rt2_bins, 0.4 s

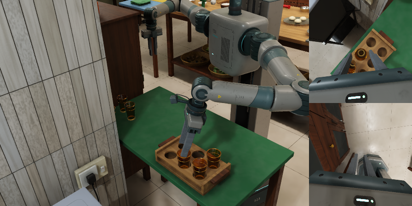R 291 -509 868, 0 0 -100, -100 1 0, 22. L 605 436 883, 24 -11 -97, -42 -91 0, 67. Base. Camera 1051 1236 1648, -33 -78 -52, -90 43 -7

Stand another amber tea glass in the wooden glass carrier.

0 128 128 128 128 128 128 211 128 94 138 128 129 151 103 128 128 128
